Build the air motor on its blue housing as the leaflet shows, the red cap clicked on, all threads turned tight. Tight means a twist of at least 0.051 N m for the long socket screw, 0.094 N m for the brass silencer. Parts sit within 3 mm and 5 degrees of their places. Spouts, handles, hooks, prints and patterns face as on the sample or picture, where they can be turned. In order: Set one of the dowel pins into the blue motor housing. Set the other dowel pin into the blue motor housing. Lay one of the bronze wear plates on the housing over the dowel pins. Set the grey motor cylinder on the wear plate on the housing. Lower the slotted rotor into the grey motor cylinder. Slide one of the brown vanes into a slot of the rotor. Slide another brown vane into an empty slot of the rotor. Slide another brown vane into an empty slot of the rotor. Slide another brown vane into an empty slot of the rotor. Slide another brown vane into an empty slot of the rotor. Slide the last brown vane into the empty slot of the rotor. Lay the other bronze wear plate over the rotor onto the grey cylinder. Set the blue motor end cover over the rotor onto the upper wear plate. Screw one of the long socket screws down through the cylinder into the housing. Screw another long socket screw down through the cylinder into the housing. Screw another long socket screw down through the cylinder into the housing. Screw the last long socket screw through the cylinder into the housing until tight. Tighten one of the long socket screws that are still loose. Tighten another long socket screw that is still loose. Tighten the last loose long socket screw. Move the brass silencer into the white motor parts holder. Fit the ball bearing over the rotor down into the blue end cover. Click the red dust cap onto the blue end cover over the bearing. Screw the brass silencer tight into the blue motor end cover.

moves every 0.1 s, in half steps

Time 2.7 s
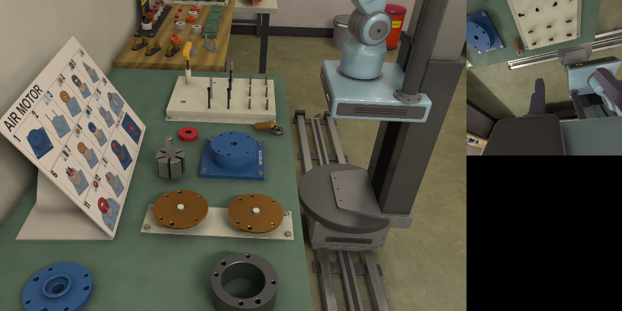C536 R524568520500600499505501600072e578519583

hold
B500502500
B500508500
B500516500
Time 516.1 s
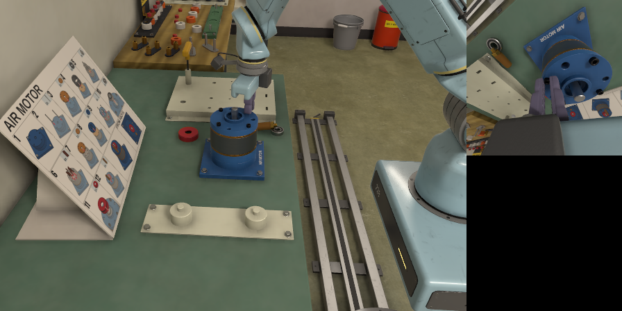C536 R512620460499600500458500409008e542510412

R503502497500576500510
R501502498500546500506
hold
hold
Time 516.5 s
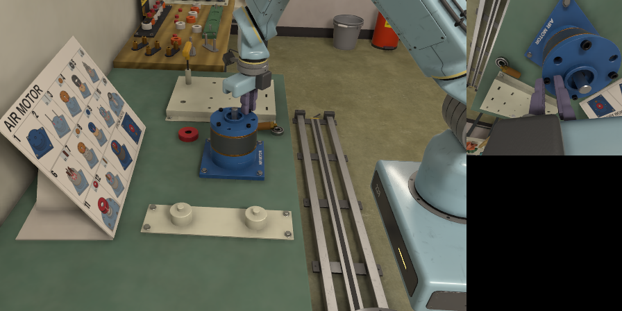C536 R512620460499600500434500425014e539512408

R500502497500500500500
hold
hold
R499502502498474499500
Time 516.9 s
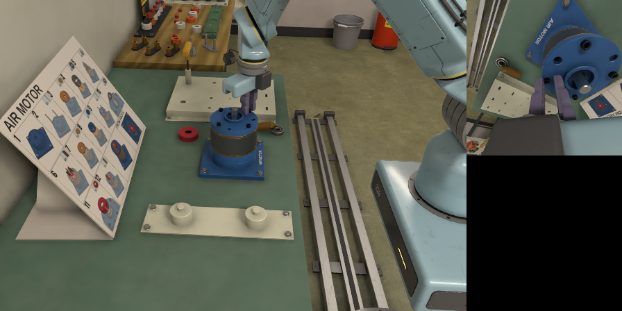C536 R512620460499600500435500424014e539512408

R499500504498446499500e519488530
R498496506500418500500
R496490505500394500500
R493482499500386500500
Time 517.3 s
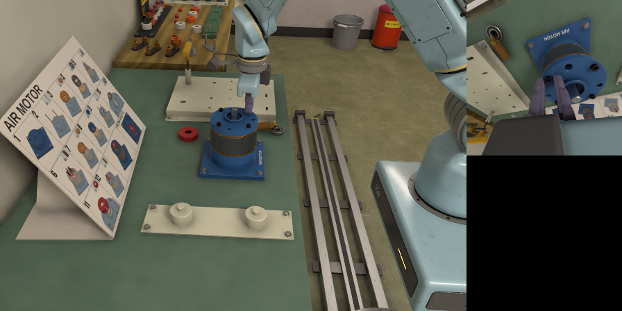C536 R511618461500600500496500400014e544509415

R493480499500386500500
R493478499500386500500
R494480498500386500500
R492480493498386499500
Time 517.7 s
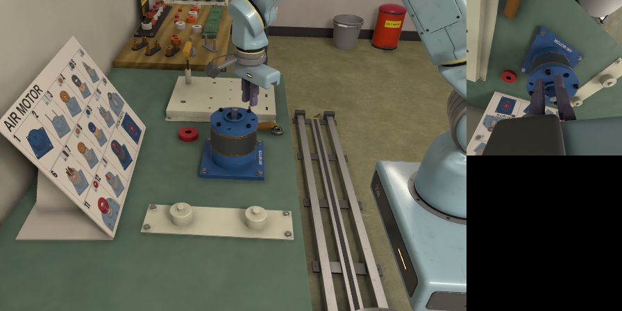C536 R510614460499600500574501433014e551505421

R491482489498386499500
R487490484500386500500
R486494480500386500500
R483496477500388500500e515498526
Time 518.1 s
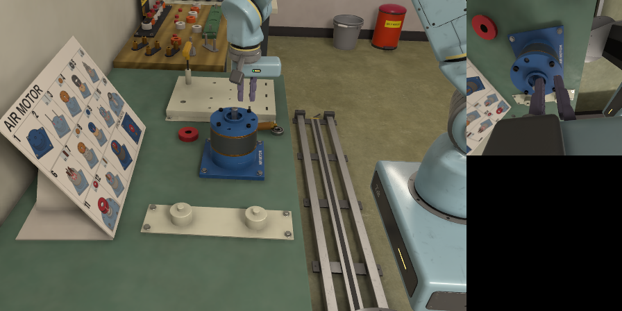C536 R507611456500600500599500514014e556503425

R480500475500388500500
R480500472500386500500
R478500470500386500500
R480500472500386500500
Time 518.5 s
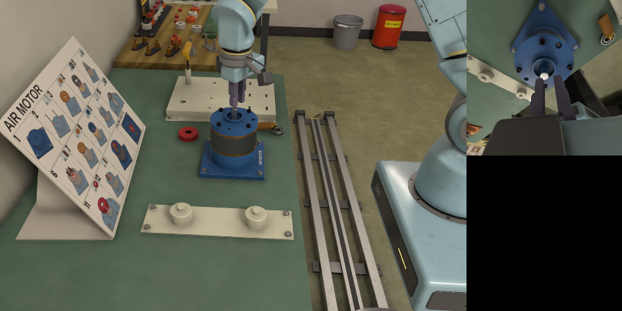C536 R502611450500600500553500585014e558503430

R480500472500388500500
R481500473500388500500
R483502477500388500500
R483502483500386500500
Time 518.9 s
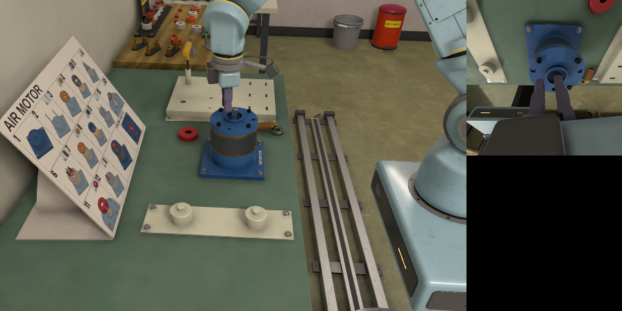C536 R498611444500600500470500595014e558505435

R485500484500386500500
R489504488500388500500e505516536
R492508493499388502500
R496514502498388499500
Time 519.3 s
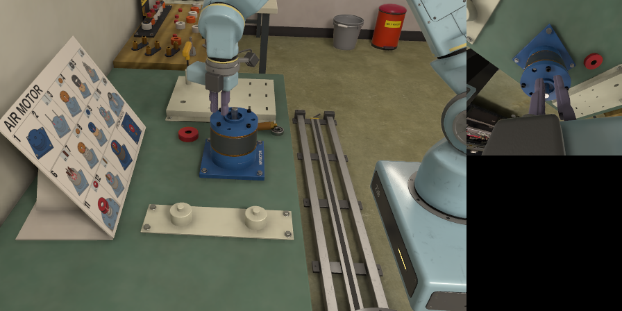C536 R496612442500600500408500538014e559509442

R497518503500386500500
R499522504500388500500
R499522507500386500500
R499520507500388500500
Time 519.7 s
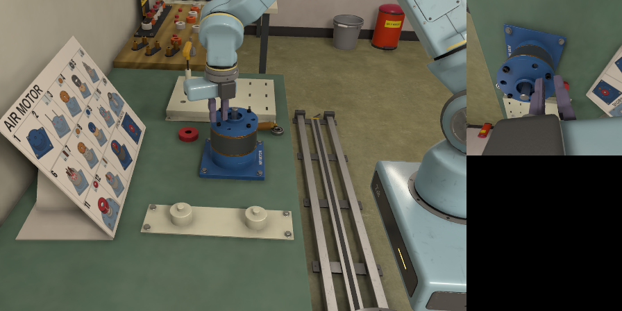C536 R495617444500600500411500455014e559514450

R498518506500390500500e503532545
R495514503498388499500e511552570
R492510503498390499500e517574591
R493506502500408500500e517564573
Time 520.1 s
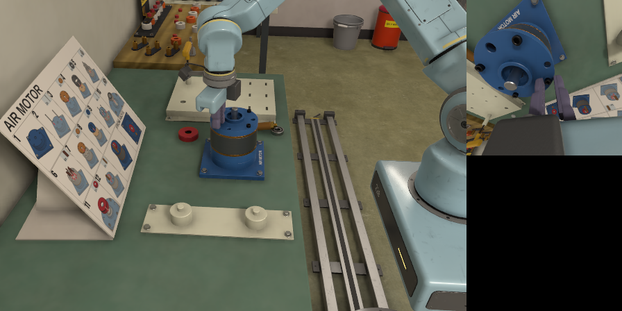C536 R494620444500600500473499404014e561525465

R497502497499434502485
R497500495500464500500
R500500497500488500500
hold
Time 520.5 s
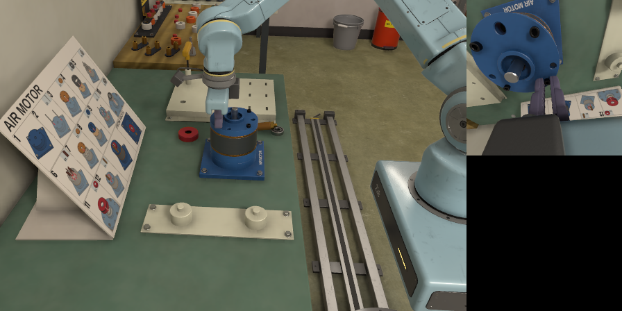C536 R494620444499600500496500400009e562529469

hold
hold
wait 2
R501500498500526500500
R501500498500554500500
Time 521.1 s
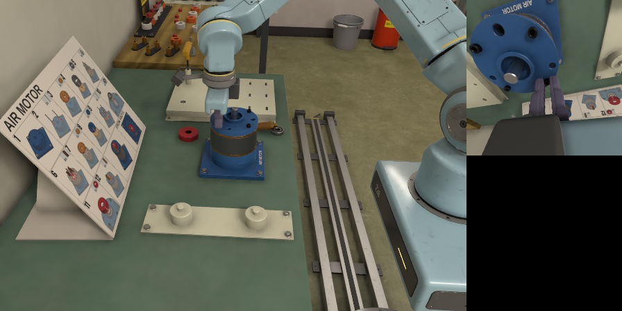C536 R494620444499600500489500401008e562529469

R503500497498580499500e490462460
R504500495498598499500e480436422
R503498497500606500500e479440421
R503498497501606498500
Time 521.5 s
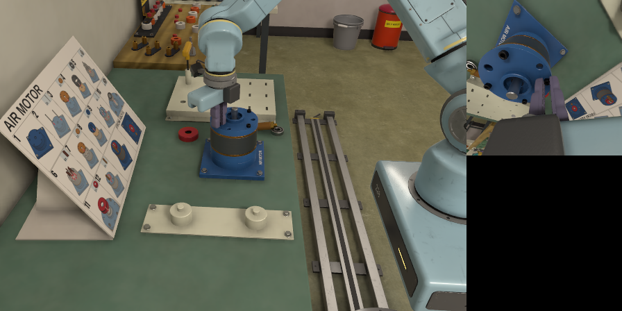C536 R495620444500600499427499432008e558519456

R501498496501606498500
R501498496502606501500
R501498496502606501500
R500498494500608500500
